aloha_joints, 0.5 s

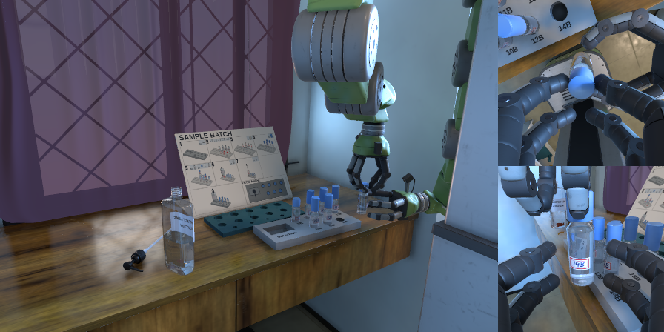R joints 54 6 -10 55 132 -155 21, 316 -167 849, 34 94 0, 94 -34 0, 46, tips 18 -30 146, 18 31 146, -18 30 146, -18 -31 146. L joints -57 -20 76 35 37 -113 159, 305 -145 913, -1 1 -100, -41 -91 0, 21, tips 19 18 147, 18 -18 147, -18 -12 146, -18 13 146. Torso joints 825. Base. Camera -331 592 1206, 85 -47 -25, -48 -88 1
[-0.989, -0.344, 1.334, 0.614, 0.646, -1.965, 2.778, 0.17, 0.019, 0.018, 0.147, 0.018, -0.018, 0.147, -0.018, -0.012, 0.146, -0.018, 0.013, 0.146, 0.940, 0.104, -0.179, 0.954, 2.309, -2.699, 0.364, 0.36, 0.018, -0.030, 0.146, 0.018, 0.031, 0.146, -0.018, 0.030, 0.146, -0.018, -0.031, 0.146, 0.825, 0.000, 0.000, 0.000]

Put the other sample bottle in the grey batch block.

[-1.003, -0.322, 1.302, 0.605, 0.629, -1.927, 2.772, 0.04, 0.019, 0.016, 0.146, 0.018, -0.016, 0.147, -0.018, -0.013, 0.146, -0.018, 0.013, 0.146, 0.940, 0.105, -0.179, 0.952, 2.309, -2.699, 0.363, 0.36, 0.018, -0.031, 0.146, 0.018, 0.031, 0.146, -0.018, 0.031, 0.146, -0.018, -0.031, 0.146, 0.825, 0.000, 0.000, 0.000]
